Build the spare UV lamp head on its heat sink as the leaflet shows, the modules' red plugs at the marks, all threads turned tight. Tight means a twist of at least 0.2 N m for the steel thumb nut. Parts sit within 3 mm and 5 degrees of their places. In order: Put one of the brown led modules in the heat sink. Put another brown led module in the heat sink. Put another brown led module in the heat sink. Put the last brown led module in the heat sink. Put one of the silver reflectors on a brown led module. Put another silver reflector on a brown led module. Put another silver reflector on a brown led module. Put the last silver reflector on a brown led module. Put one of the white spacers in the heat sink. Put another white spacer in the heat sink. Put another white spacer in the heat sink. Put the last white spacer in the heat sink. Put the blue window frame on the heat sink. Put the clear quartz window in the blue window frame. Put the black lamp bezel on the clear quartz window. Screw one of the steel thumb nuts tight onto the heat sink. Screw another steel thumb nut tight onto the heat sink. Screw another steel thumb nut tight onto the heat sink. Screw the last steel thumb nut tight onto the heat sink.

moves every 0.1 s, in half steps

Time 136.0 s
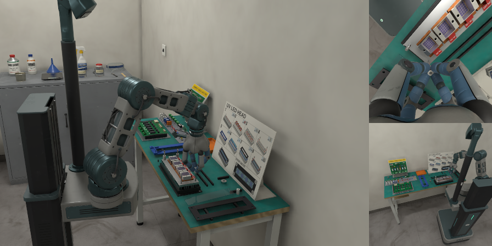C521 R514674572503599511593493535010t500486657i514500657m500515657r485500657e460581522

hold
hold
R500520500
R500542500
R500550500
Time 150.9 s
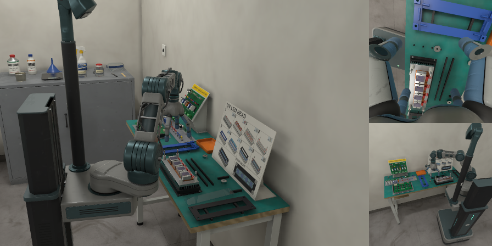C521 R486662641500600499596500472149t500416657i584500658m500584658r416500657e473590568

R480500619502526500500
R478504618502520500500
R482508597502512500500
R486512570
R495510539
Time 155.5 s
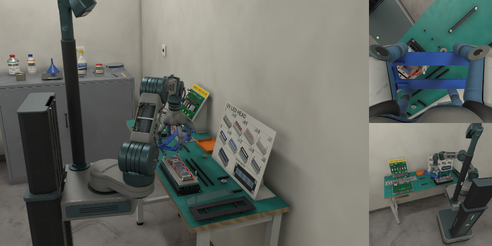C521 R490671629500600501589499546125t500429657i572500658m500573658r426500658e472589563

R523498405498432500500m499465498
R522498401498434500500m499465498e485476423
R524498396498438498500m499465498
R523498394498446498500m498465498
R525500392498456500500m498465498
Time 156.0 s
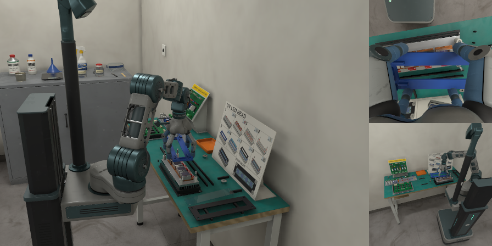C521 R495671602500600501551499586125t500429657i572500658m500573658r426500658e467582542

R523506405498470500500m498465498
R517512427498484500500m498465498
R511512458m498465498
Rm498465498
R501500496m498465498
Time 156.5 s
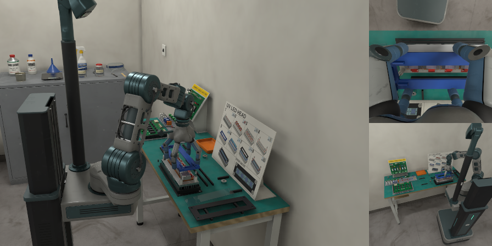C521 R498673589500600500541500591125t500429657i572500658m500573658r426500658e464579532

Rm498465498
Rm498465498
R500500500m498465498
R500510500m498465498
R500520498i465499498m498465498
R500522498i465499498m497465498r537499498
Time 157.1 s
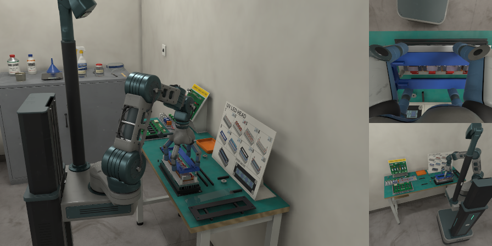C521 R498676589500600499541501591125t500429657i571500658m500573658r426500658e465579533

R500518500502500500500i465499498m497465498r537499498
Ri465499498m497465498r537499498
R500502500i465499498m497465498r537499498
Ri465499498m497465498r537499498
Ri465499498m497465498r537499498
Ri465499498m497465498r537499498
R500504500i465499498m497465498r537499498
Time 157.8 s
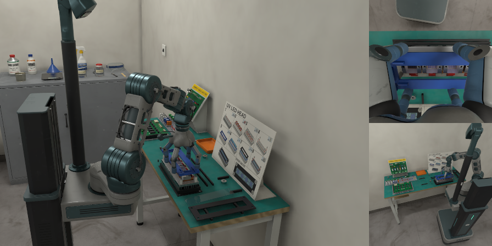C521 R498678589500600500541500591125t500429657i571500658m500573658r426500658e465580534

R500514500i466499498m497465498r537499498
R500522500i466499498m497465498r537499498
R500522500i465499498m497465498r537499498
R500516498i465499498m496465498r537499498
Ri466499498m496465498r537499498
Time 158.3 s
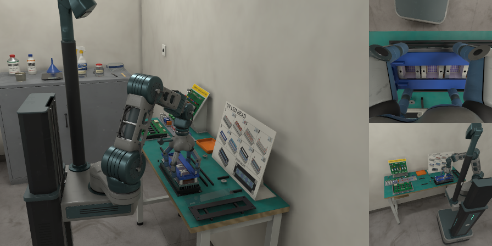C521 R499683588500600500541500591125t500429657i572500658m500573658r426500658e466581536

R500500500i466499498m496465498r537499498
Ri466499498m496465498r537499498
Ri466499498m496465498r537499498
Ri466499498m496465498r537499498
Ri466499498m496465498r537499498
R500500500t500515500i479499500m498478500r523499500
Rt500502500i496500500m500496500r504500500
Rt500498500i502500500m500502500r498500500
Rt500497500i503500500m500503500r497500500
Rt500491500i507500500m500507500r493500500
Rt500488500i511500500m500510500r490500500
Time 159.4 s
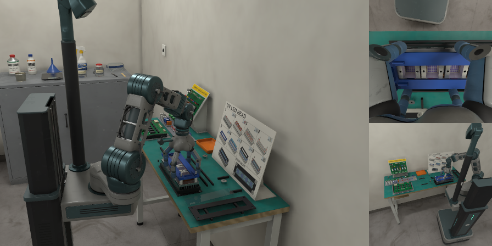C521 R499683589500600500541500591135t500424657i576500658m500578658r422500657e466581536

Rt500491500i510500500m500509500
Rt500498500i503500500m500502500r499500500
Rm500498500
Rr503500500
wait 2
R500496500
R500486500
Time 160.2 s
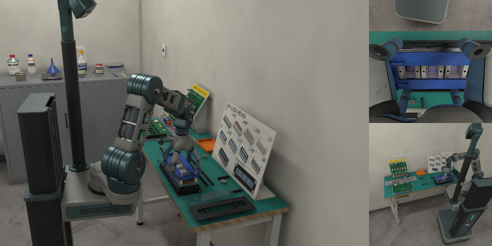C521 R498683589500600500541500591146t500417657i583500658m500582658r417500658e466581535

R500474500
R500464500e488498487
R500466500
R500480500
hold
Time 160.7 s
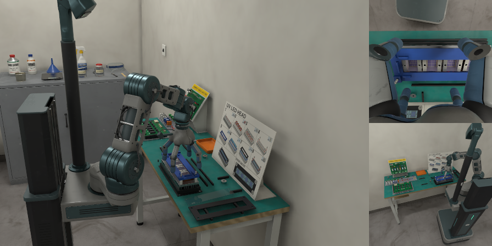C521 R498676589500600500541499591146t500417657i583500658m500582658r417500658e464580533

R500500500
hold
hold
hold
R500490500t500511501i492500500m500492500r509500500
R502478498t500513501i490500500m500489500r512500500
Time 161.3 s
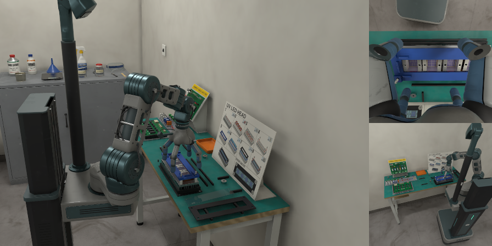C521 R498675588500600500541500591142t500420657i581500658m500581658r419500658e464580533

R505460495500502500500t500512500i490500499m500489499r512500500
R513448488500506500500t500510500i490500500m500490500r512500500
R529458472500526500500t500511500i489500500m500489500r512500500
R543478456500546500500t500511500i489500500m500488500r512500500
R548492452500562498500t500511500i489500500m500489500r512500500
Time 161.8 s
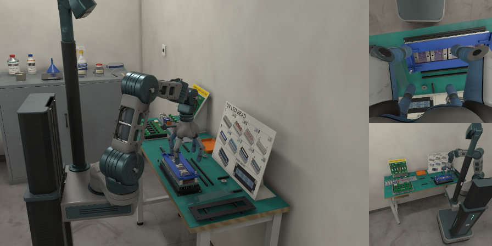C521 R504665583500600500557499582105t500439658i564500658m500563658r438500658e463578527

R545496454502570498500t500512500i489500500m500489500r512500500
R539498459502574498500t500505500i489500500m500488500r505500500
R538498463502574498500t500505500i495500500m500495500r505500500
R538500463504574498500i495500500m500495500r504500500
R538500463504576498500t500503499i497500499m500497499e499508490
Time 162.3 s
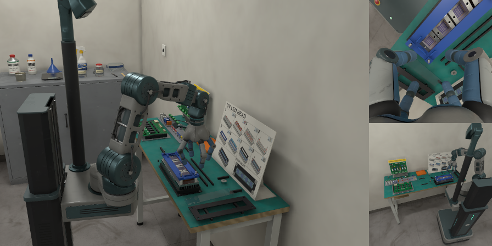C521 R515665572503600501596497529081t500450658i552500658m500551658r449500658e463578524

R538500461504574500500t500506498i490500498m500490498r509500498
R538500461504572500500t500501500i497500500m500499500r501500500
R543504456504564498500t500499500
R545506454502554498500t500497501
R538508461502536500500i501500500
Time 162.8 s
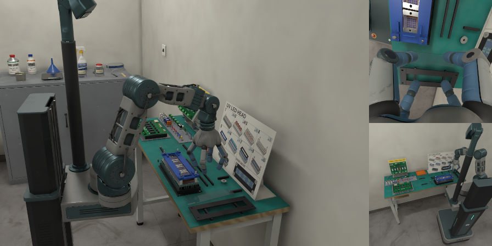C521 R525665561505600502595496468077t500452657i548500658m500548657r452500658e465580521

R527510473502518500500
R514506486
hold
hold
hold
hold
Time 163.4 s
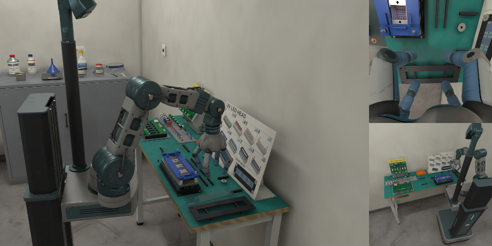C521 R529667557505600502592496461078t500451658i548500657m500548658r452500658e467580520

hold
R500518500
R500542500
R498570500
R498590500
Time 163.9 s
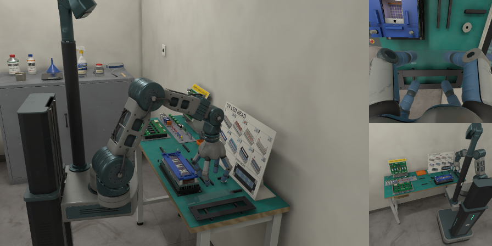C521 R529677557505600502592496461078t500451658i548500657m500548658r452500658e469582522

R498594498e527528519
R500584500e522530517
R498560500
R500538500
R500524500
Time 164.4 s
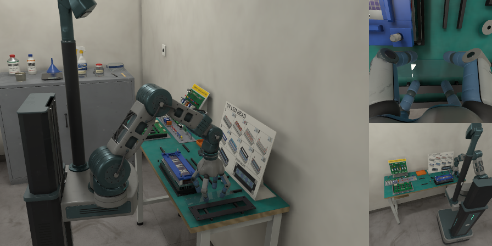C521 R529694557505600502592496461078t500451658i548500657m500548658r452500658e474588526

R500518500
R500512500
hold
hold
hold
Rt500505500i495500500m500495500r505500500
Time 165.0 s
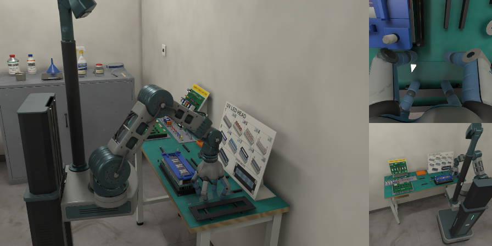C521 R529696557505600502592496461078t500451658i548500657m500548658r452500658e475588526

hold
Rt500505500i495500500m500495500r505500500
Rt500505500i495500500m500495500r506500500
Rt500501500i499500500m500499500r501500500
Rt500505499i493500498m500492498r508500498
Rt500509497i486500496m500485496r515500496
Rt500513496i481500494m500480494r521500494
R500494500r519500494
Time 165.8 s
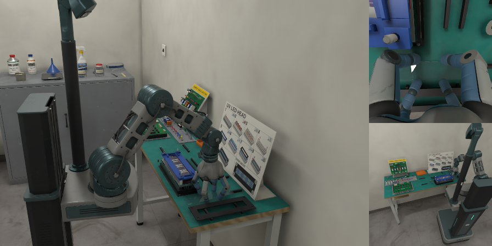C521 R529696557505600502592496461060t500460656i539500656m500539657r460500657e475588526

R498484500t500505499i491500498m500491498r511500497
R498462502498498500500m500493498
R496430502498492500500t500504499i491500497m500492497r509500497
R491414511498478500500i490500497m500490497r510500497
R481414523498460500500t500506498i488500496m500489496r511500496
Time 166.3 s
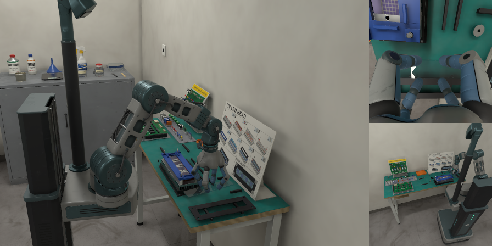C521 R528683558505600502595496468054t500463656i537500656m500536656r464500656e471584524

R468428538496444500500i487500496m500488496r512500496
R460446549496432502500t500507498
R454466554496426502500
R453482556496424502500e488498516
R451492558496424502500e492502519
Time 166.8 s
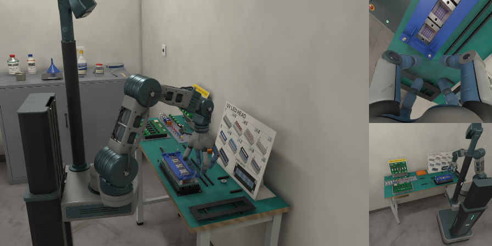C521 R518671570503600502596497528054t500463656i537500656m500536656r464500656e465579525

R449498559496424502500
R449500561496426502500
R447500561498428502500
R444500565498436502500
R442502570498446502500
